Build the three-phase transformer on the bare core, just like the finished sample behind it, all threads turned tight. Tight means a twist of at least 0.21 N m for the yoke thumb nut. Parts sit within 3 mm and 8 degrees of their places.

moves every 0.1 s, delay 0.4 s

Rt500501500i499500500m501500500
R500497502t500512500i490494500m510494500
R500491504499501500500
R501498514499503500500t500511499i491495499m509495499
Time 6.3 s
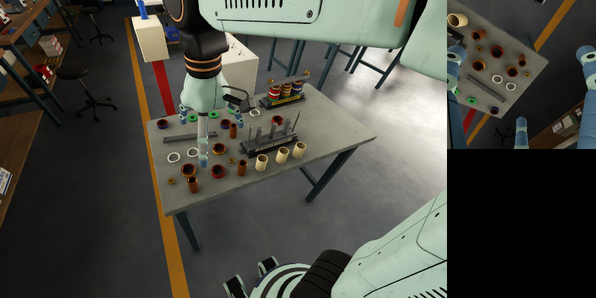C549 R490571328500600501409500459142t500418647i571541647m429541647e544503261

R502513528500505500500t500507499i491495499m509495499
R502525539500507500500t500506500i490495500m510495500
R502528542500507500500t500505500i490494500m510494500
R503529543500507500500t500506500i489494500m511494500
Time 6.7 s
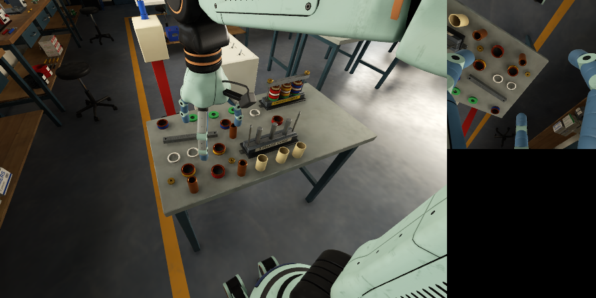C549 R491569331500600500408500461124t500430647i561535647m439535647e543503263

R504530544501508500500t500507500i490494500m510494500
R503530544501508500500t500508500i490494500m510494500
R503529543501508500500t500508500i491495500m509495500
R503529543501508500500t500508500i496497500m504497500
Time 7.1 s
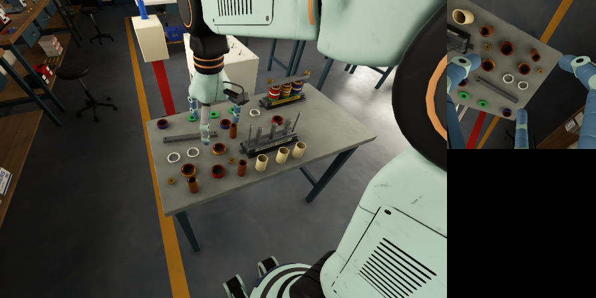C549 R491579346500600499405500469105t500436647i551530647m449530647e537505271

R503529543501508500500t500509500i496498500m504498500
R503530543501508500500t500509500i498499500m502499500
R502529543501507500500t500503500i493496499m507496499
R503530544501508500500t500514498i480488495m520488495
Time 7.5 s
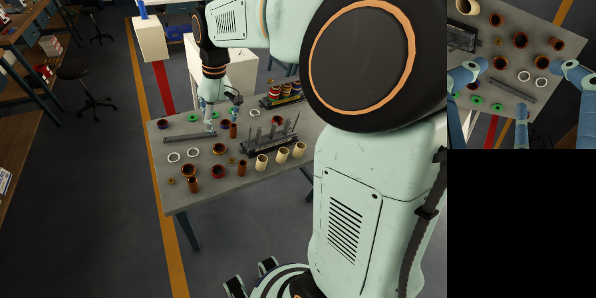C549 R493593367500600499402500482080t500447646i539523647m461523647e528512291

R503530543501508500500t500505499i494496499m506496499
R503530543501508500500t500501500i505503501m495503501
R502529542501507500500t500496501
R502532538501507500500
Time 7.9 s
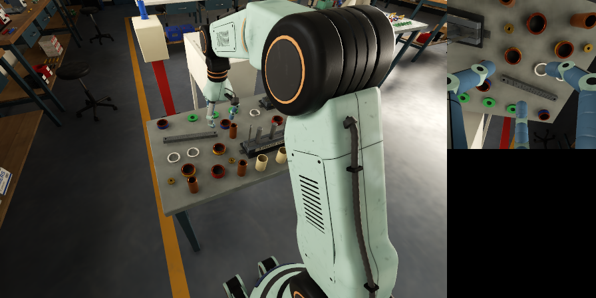C549 R494606386500600499400500494063t500456646i532519646m468519646e524524309

R502536532501506500500
R501538524501504500500
R501538516501503500500
R500532509
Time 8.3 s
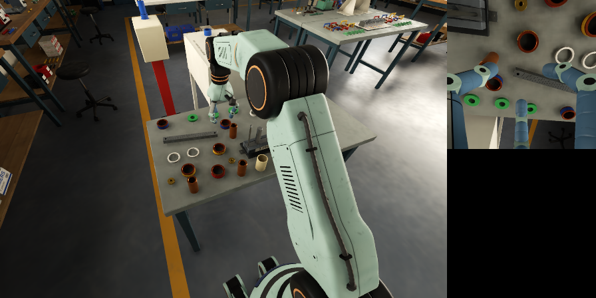C549 R495619404500600499400500505067t500457646i536521646m464521647e522540324

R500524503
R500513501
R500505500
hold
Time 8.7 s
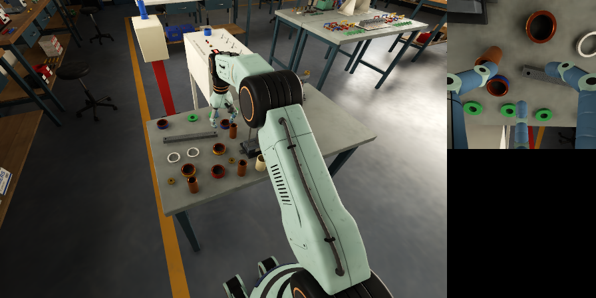C549 R496635412500600499400500510069t500457646i537521647m463521647e521553332

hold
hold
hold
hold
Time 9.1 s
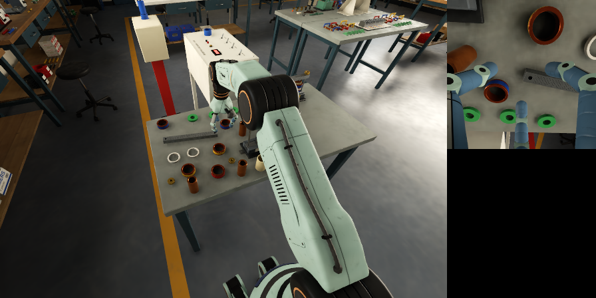C549 R496638413500600500400500510069t500457646i537521647m463521647e521554333

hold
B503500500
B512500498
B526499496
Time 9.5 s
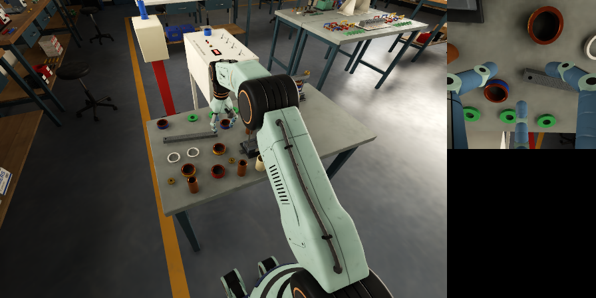C549 R496638412500600500400500510069t500457646i537521647m463521647e521554333

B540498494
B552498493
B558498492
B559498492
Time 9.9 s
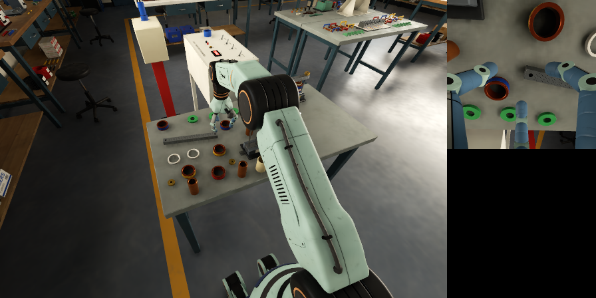C549 R496638413500600501400500510069t500457646i537521647m463521647e520554334

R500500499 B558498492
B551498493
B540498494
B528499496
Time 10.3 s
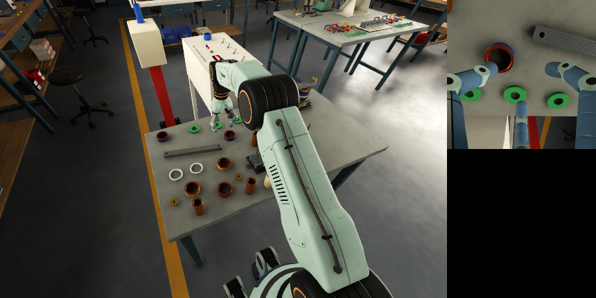C549 R496638412500600500400500510069t500457646i537521647m463521647e521554333

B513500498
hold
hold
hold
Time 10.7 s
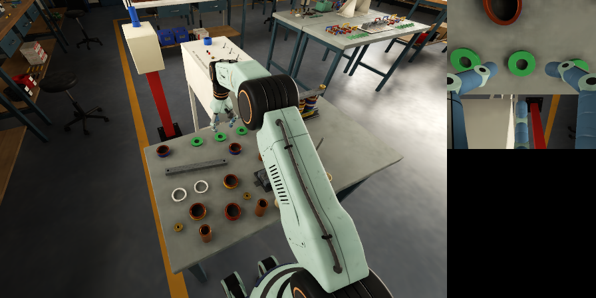C549 R496639412500600500400500510069t500457646i537521647m463521647e521554332

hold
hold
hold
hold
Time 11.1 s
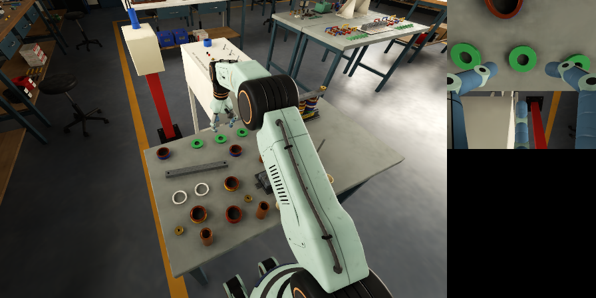C549 R496638413500600500400500510069t500457646i537521647m463521647e520554333

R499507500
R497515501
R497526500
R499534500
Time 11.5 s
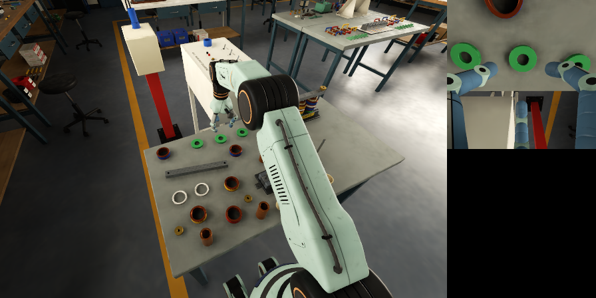C549 R496638412500600500400500510069t500457646i537521647m463521647e521554333

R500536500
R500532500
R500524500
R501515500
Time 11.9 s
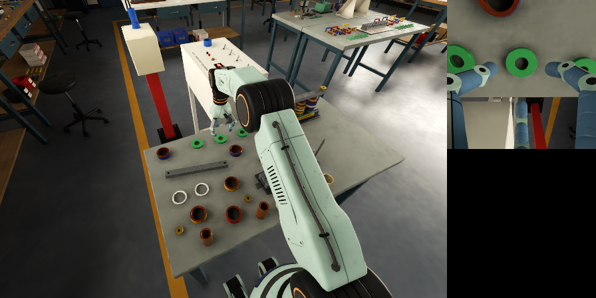C549 R495649413500600500400500510069t500457646i537521647m463521647e520559335

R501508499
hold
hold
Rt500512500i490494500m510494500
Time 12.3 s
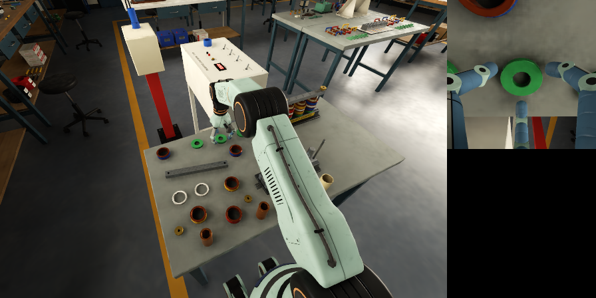C549 R495660413500600500400500510069t500457646i537521647m463521647e519564337

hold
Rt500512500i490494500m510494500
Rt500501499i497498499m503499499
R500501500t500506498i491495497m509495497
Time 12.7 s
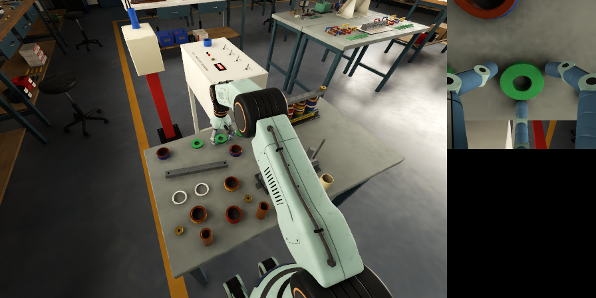C549 R495660413500600500400500510066t500459647i535521647m464521647e519564337

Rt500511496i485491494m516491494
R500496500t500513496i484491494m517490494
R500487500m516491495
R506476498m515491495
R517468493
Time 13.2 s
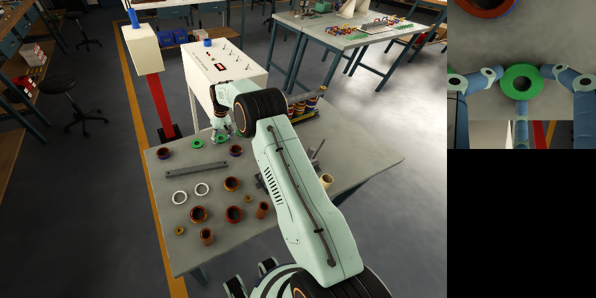C549 R495660413500600500400500510054t500466646i530517647m469518646e519564337

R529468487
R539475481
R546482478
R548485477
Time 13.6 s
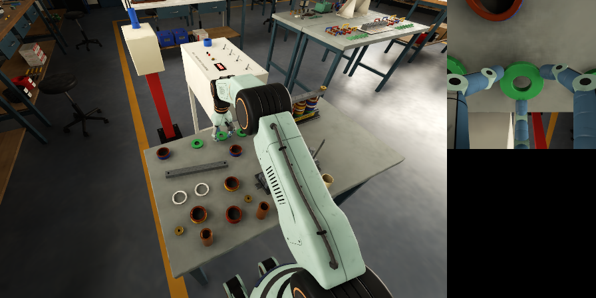C549 R498651411500600500400500510053t500466646i530517646m470518646e521556334

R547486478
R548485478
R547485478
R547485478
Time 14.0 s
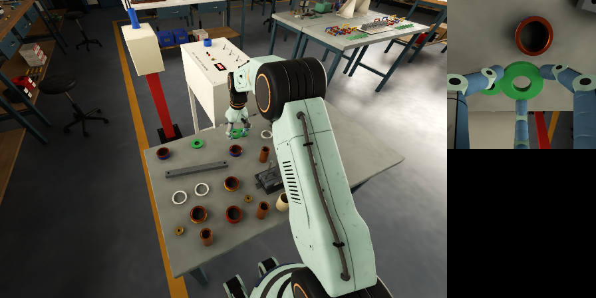C549 R517643402500600501400500510053t500466646i530517646m470518646e530540327

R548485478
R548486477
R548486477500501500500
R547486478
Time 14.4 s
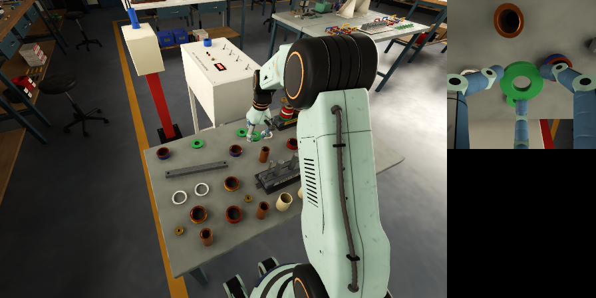C549 R535637393500600500400500510053t500466646i530517646m470518646e537532321

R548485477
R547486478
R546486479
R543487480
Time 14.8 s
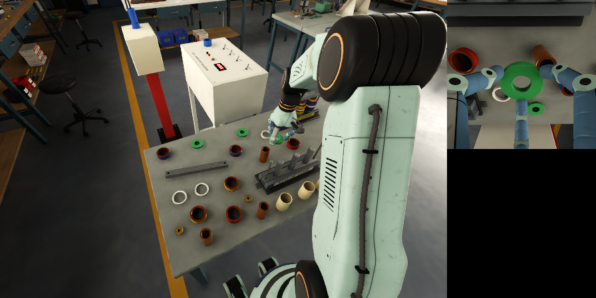C549 R559630382499600501401499510053t500466646i530517646m470518646e547522310

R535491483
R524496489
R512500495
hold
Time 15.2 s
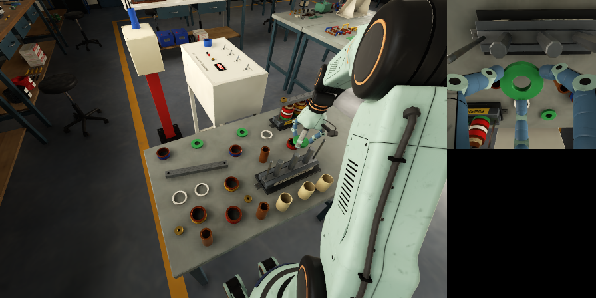C549 R579624372499600501401499510053t500466646i530517646m470518646e553517303

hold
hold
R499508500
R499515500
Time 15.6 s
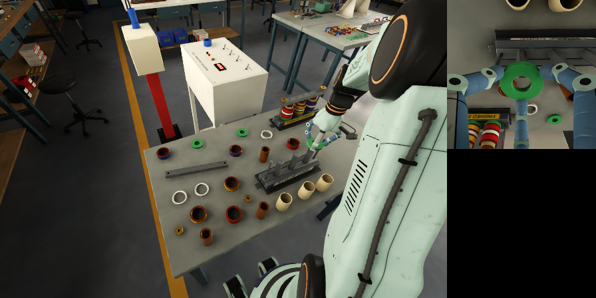C549 R585624369500600500401500510053t500466646i530517646m470518646e555517302

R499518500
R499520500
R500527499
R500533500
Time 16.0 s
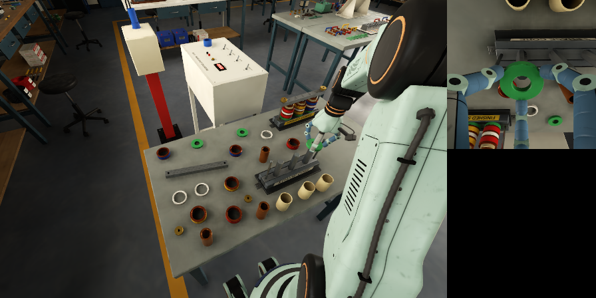C549 R585626369500600500401500510053t500466646i530517646m470518646e556517303

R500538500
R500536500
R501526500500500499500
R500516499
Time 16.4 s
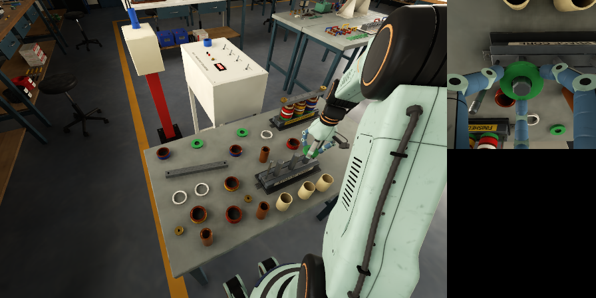C549 R585638369500600500401500510053t500466646i530517646m470518646e558521309

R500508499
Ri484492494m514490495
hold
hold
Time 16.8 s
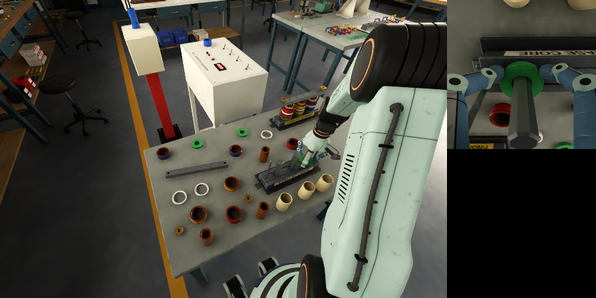C549 R585650369500600500401500510053t500466646i530517646m470518646e560527314

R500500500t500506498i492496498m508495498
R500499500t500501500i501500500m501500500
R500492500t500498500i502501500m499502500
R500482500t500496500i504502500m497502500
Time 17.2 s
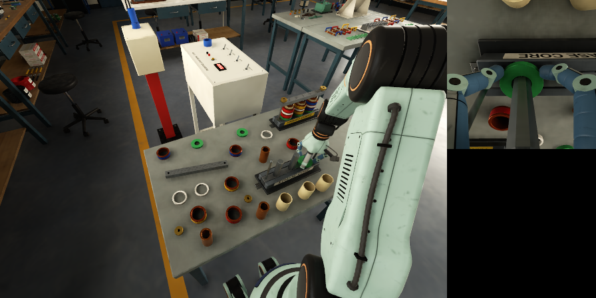C549 R585651369501600500401501510053t500466646i529517646m469517646e560527315

R500470500t500494500i505503500m495503500
R500460501t500494500m496502500
R500456501t500497500m498501500
R500454501
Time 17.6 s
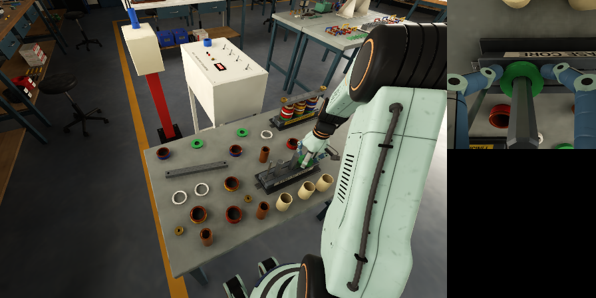C549 R585647369501600500401501510058t500464646i532519646m468519646e559525313

R499456500
R500457500
R500467500
R500478501
